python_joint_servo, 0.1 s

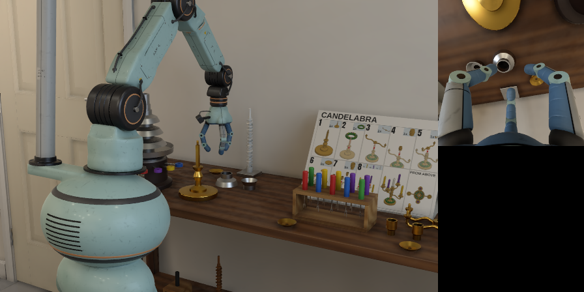R joints 0 34 100 0 41 -47, 505 3 128, -1 0 -100, 68 73 0, 54, tips 0 -35 146, 30 18 147, -30 18 147. Torso joints 304. Base. Camera -1218 -1047 626, 83 50 -24, 52 -85 0
arm.servo_j([-0.004, 0.589, 1.738, 0.006, 0.724, -0.822])
arm.gripper.move(0.054)
arm.move_thumb(0.000, -0.035, 0.146)
arm.move_index(0.030, 0.018, 0.147)
arm.move_middle(-0.030, 0.018, 0.147)
torso.move(0.304)
base.move(0.000, 0.000, 0.000)

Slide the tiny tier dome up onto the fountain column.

arm.servo_j([0.027, 0.678, 1.709, 0.006, 0.657, -0.852])
arm.move_index(0.029, 0.017, 0.146)
arm.move_middle(-0.030, 0.017, 0.146)
